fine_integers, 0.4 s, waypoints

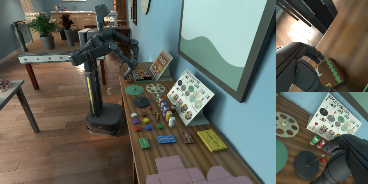R 393 -379 288, 0 0 -100, 100 0 0, 81, tips 13 -10 103, 18 89 104, 3 90 105, -11 90 102, -24 88 86. L 360 -104 49, 24 0 -97, 97 2 24, 66, tips 13 1 104, 20 -78 105, 5 -78 105, -9 -34 56, -18 -32 50. Base. Camera 671 -1563 806, -12 84 -53, 99 16 2
39251,-37936,28841,22182,22232,34,8060,1258,-1039,10328,1774,8901,10426,331,8963,10528,-1054,8991,10217,-2367,8785,8576,35956,-10399,4913,20669,21102,2548,6620,1286,56,10435,1951,-7812,10543,500,-7835,10499,-867,-3366,5583,-1793,-3244,5023,0,0,0

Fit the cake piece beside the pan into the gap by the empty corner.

39251,-37940,28829,22188,22237,19,8060,1252,-1034,10329,1776,8898,10428,330,8961,10529,-1056,8989,10218,-2367,8783,8577,35990,-10405,3651,20643,21063,2562,6608,1210,99,10436,1950,-7828,10541,499,-7851,10500,-869,-3365,5588,-1767,-3248,5032,-3,15,1
